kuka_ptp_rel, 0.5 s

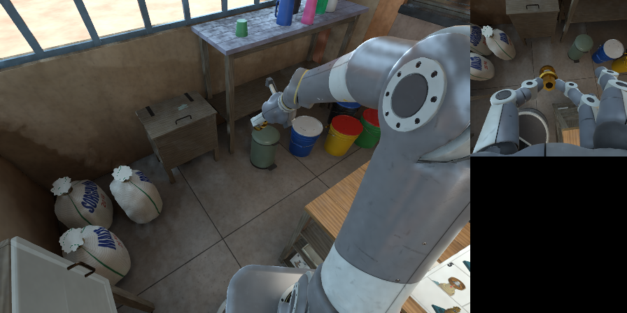R joints 16 13 20 115 18 28 36, 655 95 1177, 49 27 -83, 49 -87 0, 17, tips 0 -20 175, 30 95 176, 0 20 178, -30 95 176. Torso joints 859. Base. Head 4 50. Camera 17 162 1723, 64 4 -77, 7 -100 0

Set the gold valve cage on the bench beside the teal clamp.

GRIP(2.3)
SET_base({forward 19.8, left -2.7, turn_left -16.34})
